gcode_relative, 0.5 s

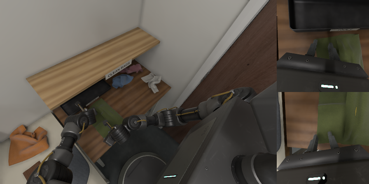R 440 55 29, 41 11 -91, 26 -97 0, 34. L 657 58 29, 56 -15 -82, -26 -96 0, 37. Camera 224 172 868, 30 -49 -82, -73 -67 13

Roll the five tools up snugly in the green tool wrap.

T1 G91 G1 X0.3 Y0.0 Z-3.3
T2 G91 G1 X0.1 Y0.1 Z-2.9
